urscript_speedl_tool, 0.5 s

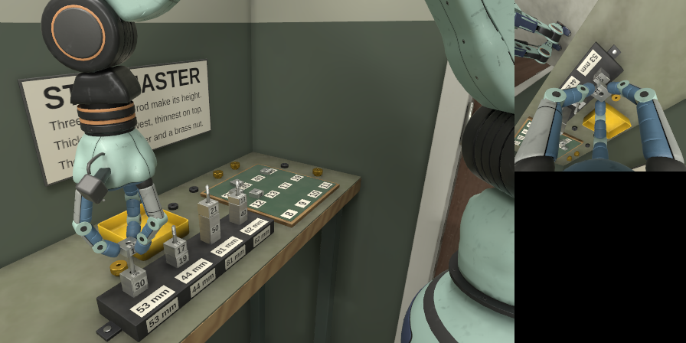R -168 257 392, 0 100 0, -92 0 39, 23, tips 0 -18 146, 18 10 146, -18 11 146. Base. Camera 354, 0 38 92, 100 1 0

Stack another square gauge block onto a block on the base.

speedl(in_tool([0.000, -0.001, 0.062, 0.00, 0.00, 0.00]), a=5)
rq_move(239)
set_thumb([0.000, -0.005, 0.002])
set_index([0.005, 0.005, 0.004])
set_middle([-0.004, 0.003, 0.002])
set_base([0.000, 0.000, 0.000])
